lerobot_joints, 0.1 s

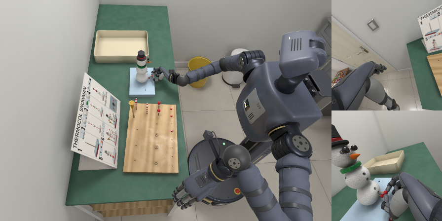R joints -7 44 -12 109 -28 -64 147, 531 -453 55, 86 -2 -51, 3 -99 11, 2, tips 17 33 107, 19 56 108, 6 44 67, -10 41 60, -22 41 54. L joints 96 69 -65 124 72 -105 70, 462 315 349, 0 0 -100, -92 -38 0, 96, tips 15 12 123, 21 -106 124, 4 -106 125, -13 -107 122, -28 -104 102. Torso joints 691. Base. Camera 619 469 1090, -12 -53 -84, -99 11 7
{"right_j1.pos": -7.1, "right_j2.pos": 44.0, "right_j3.pos": -12.5, "right_j4.pos": 109.3, "right_j5.pos": -28.1, "right_j6.pos": -64.5, "right_j7.pos": 146.8, "right_grip.pos": 2, "right_thumb_x.pos": 17.4, "right_thumb_y.pos": 33.3, "right_thumb_z.pos": 106.8, "right_index_x.pos": 18.6, "right_index_y.pos": 56.1, "right_index_z.pos": 108.4, "right_middle_x.pos": 6.4, "right_middle_y.pos": 44.3, "right_middle_z.pos": 67.3, "right_ring_x.pos": -10.1, "right_ring_y.pos": 41.1, "right_ring_z.pos": 59.9, "right_little_x.pos": -21.7, "right_little_y.pos": 40.9, "right_little_z.pos": 54.0, "left_j1.pos": 95.8, "left_j2.pos": 68.7, "left_j3.pos": -64.6, "left_j4.pos": 124.4, "left_j5.pos": 72.5, "left_j6.pos": -104.5, "left_j7.pos": 70.0, "left_grip.pos": 100, "left_thumb_x.pos": 15.1, "left_thumb_y.pos": 12.0, "left_thumb_z.pos": 123.1, "left_index_x.pos": 21.1, "left_index_y.pos": -105.7, "left_index_z.pos": 124.2, "left_middle_x.pos": 4.0, "left_middle_y.pos": -106.2, "left_middle_z.pos": 125.3, "left_ring_x.pos": -12.5, "left_ring_y.pos": -106.9, "left_ring_z.pos": 121.5, "left_little_x.pos": -28.1, "left_little_y.pos": -104.4, "left_little_z.pos": 102.2, "t1.pos": 691.2, "forward.pos": 0.0, "left.pos": 0.0, "turn_left.pos": 0.0}

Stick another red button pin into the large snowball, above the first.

{"right_j1.pos": -7.7, "right_j2.pos": 45.4, "right_j3.pos": -12.2, "right_j4.pos": 109.4, "right_j5.pos": -26.6, "right_j6.pos": -62.6, "right_j7.pos": 146.2, "right_grip.pos": 1, "right_thumb_x.pos": 17.4, "right_thumb_y.pos": 34.4, "right_thumb_z.pos": 105.9, "right_index_x.pos": 19.1, "right_index_y.pos": 53.0, "right_index_z.pos": 107.0, "right_middle_x.pos": 6.3, "right_middle_y.pos": 43.9, "right_middle_z.pos": 66.8, "right_ring_x.pos": -10.0, "right_ring_y.pos": 41.3, "right_ring_z.pos": 59.4, "right_little_x.pos": -21.4, "right_little_y.pos": 40.9, "right_little_z.pos": 54.0, "left_j1.pos": 95.8, "left_j2.pos": 68.7, "left_j3.pos": -64.6, "left_j4.pos": 124.4, "left_j5.pos": 72.5, "left_j6.pos": -104.6, "left_j7.pos": 70.1, "left_grip.pos": 100, "left_thumb_x.pos": 15.1, "left_thumb_y.pos": 12.0, "left_thumb_z.pos": 123.1, "left_index_x.pos": 21.1, "left_index_y.pos": -105.7, "left_index_z.pos": 124.2, "left_middle_x.pos": 4.0, "left_middle_y.pos": -106.2, "left_middle_z.pos": 125.3, "left_ring_x.pos": -12.5, "left_ring_y.pos": -106.9, "left_ring_z.pos": 121.5, "left_little_x.pos": -28.1, "left_little_y.pos": -104.4, "left_little_z.pos": 102.2, "t1.pos": 691.2, "forward.pos": 0.0, "left.pos": 0.0, "turn_left.pos": 0.0}
